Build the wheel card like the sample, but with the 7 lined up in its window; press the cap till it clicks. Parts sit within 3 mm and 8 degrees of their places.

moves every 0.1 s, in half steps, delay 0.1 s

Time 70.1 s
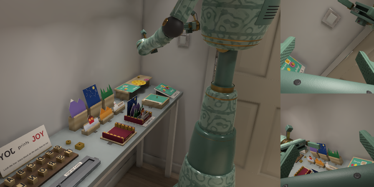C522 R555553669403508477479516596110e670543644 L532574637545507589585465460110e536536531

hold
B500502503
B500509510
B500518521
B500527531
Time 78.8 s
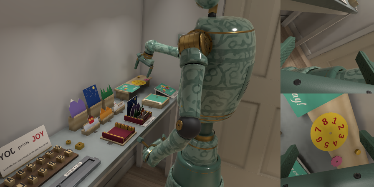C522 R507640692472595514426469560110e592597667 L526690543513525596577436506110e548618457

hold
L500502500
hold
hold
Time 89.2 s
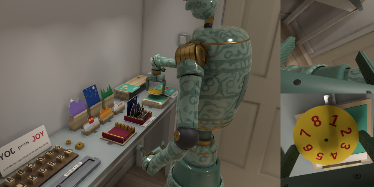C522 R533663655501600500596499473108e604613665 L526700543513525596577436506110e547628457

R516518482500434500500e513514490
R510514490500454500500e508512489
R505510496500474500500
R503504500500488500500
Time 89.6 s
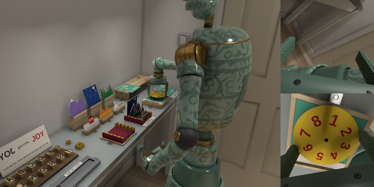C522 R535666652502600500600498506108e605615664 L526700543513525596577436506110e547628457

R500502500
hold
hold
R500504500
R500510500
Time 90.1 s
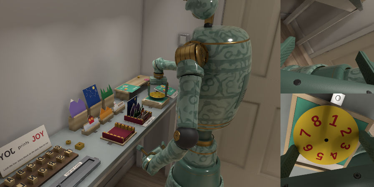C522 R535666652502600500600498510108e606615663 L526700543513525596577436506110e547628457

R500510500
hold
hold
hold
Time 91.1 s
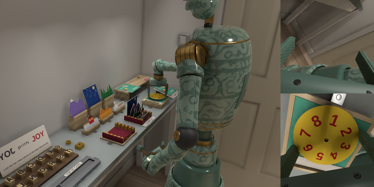C522 R535669652502600500600498510108e606616662 L526700543513525596577436506110e547628457

hold
hold
R500504500
R500510500
R500510500
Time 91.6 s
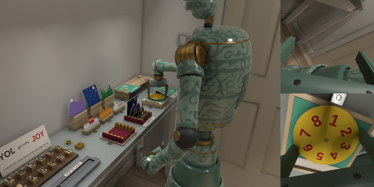C522 R535670652502600500600498510108e606617662 L526700543513525596577436506110e547628457

R502508501500500500510
hold
hold
hold
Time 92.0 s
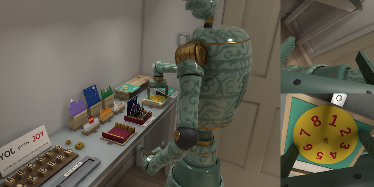C522 R535671652502600500600498510110e606617662 L526700543513525596577436506110e547628457

R500486500
R497472500
R486458505500508500500
R472454511500516500489
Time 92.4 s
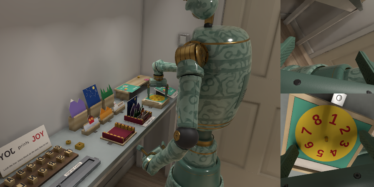C522 R535669652502600500600498510110e606616663 L526700543513525596577436506110e547628457

R449454522502522501500
R430460533502526501500e434490501
R420470537500528503500e425492494
R415478537500528503500e422492487
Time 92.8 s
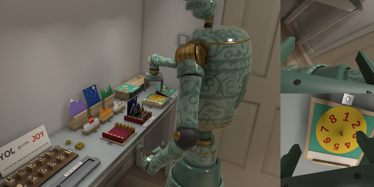C522 R526660657501600500600499495099e596613665 L526700543513525596577436506110e547628457

R414484538500528503500
R414488538500528503500
R413494540500528503500
R414498538502528504500
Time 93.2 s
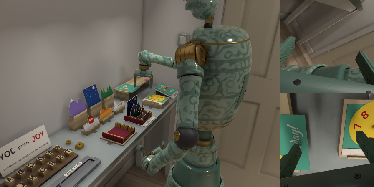C522 R508656665500600500597500475099e580610661 L526700543513525596577436506110e547628457

R429504532502526504500
R446508525502522504500
R469510514502516501500
R487508508502510501500
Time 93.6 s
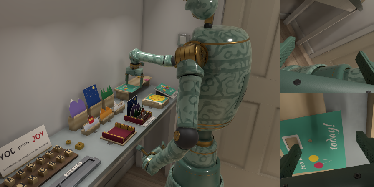C522 R493657671499600500591501458099e565605656 L526700543513525596577436506110e547628457

R496506502
hold
hold
hold
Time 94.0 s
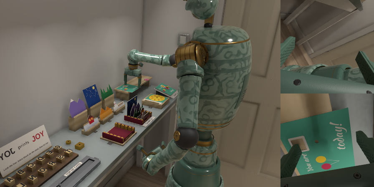C522 R491658672499600501589502454099e562604655 L526700543513525596577436506110e547628457

R502508501502500501500
R502518501
R503520500
R500516500
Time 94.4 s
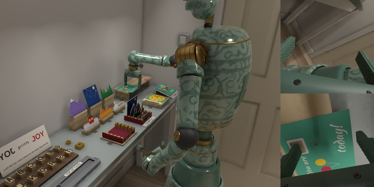C522 R491661672498600501589502454099e563604655 L526700543513525596577436506110e547628457

R500510500
hold
hold
hold
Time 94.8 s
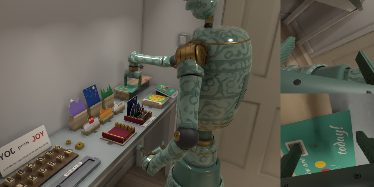C522 R491662672497600502589503454099e563605655 L526700543513525596577436506110e547628457

R500506500498500499487
hold
hold
R503506500
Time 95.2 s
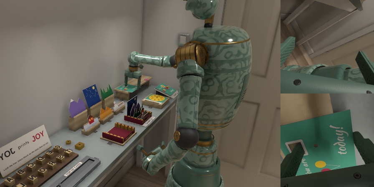C522 R491662672497600502589504454089e563605655 L526700543513525596577436506110e547628457

R503498500
R503482500
R503474500
hold
hold
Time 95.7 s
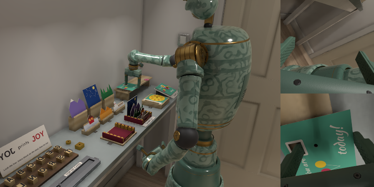C522 R491659672498600501589503454089e563604655 L526700543513525596577436506110e547628457

hold
R518494493
R538488483
R565492473
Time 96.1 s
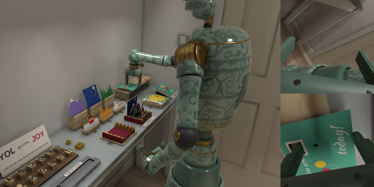C522 R494658671498600501589503454089e565605656 L526700543513525596577436506110e547628457

R584498465
R594506461
R596510459
R593514459498498499500e591518515
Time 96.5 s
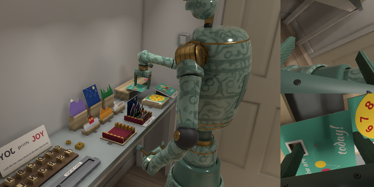C522 R510658664497600502589504454089e581611661 L526700543513525596577436506110e547628457

R592516461e589514511
R594520461e590510507
R590524463
R577528467500500500500
